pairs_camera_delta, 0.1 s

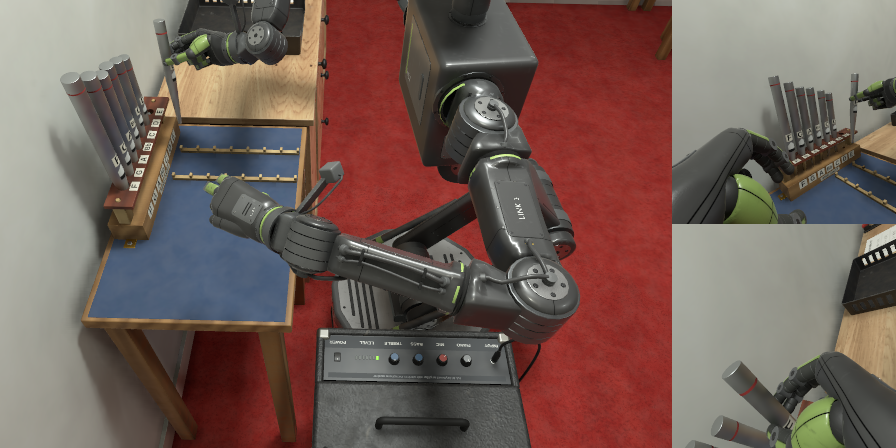R -344 -343 1109, -91 41 0, -26 -60 76, 16, tips 15 32 124, 23 62 125, 7 63 125, -10 42 56, -22 42 51. L -156 -39 872, -22 0 98, 85 49 19, 36, tips 15 -21 124, 24 -73 125, 6 -72 126, -10 -40 66, -21 -39 59. Base. Camera 1717, 1 -62 -79

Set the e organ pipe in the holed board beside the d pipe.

R: position x=-11 y=-13 z=-7 rotation rx=+6.9 ry=-4.6 rz=-3.3 grip=-15 thumb thumb_x=+3 thumb_y=+19 thumb_z=-7 index index_x=-2 index_y=-11 index_z=-3 middle middle_x=-1 middle_y=-9 middle_z=-4 ring ring_x=+0 ring_y=+0 ring_z=+0 little little_x=+0 little_y=+0 little_z=+0 | L: position x=+0 y=+1 z=+0 thumb thumb_x=+0 thumb_y=+0 thumb_z=+0 ring ring_x=+0 ring_y=+0 ring_z=+0 little little_x=+0 little_y=-1 little_z=-1
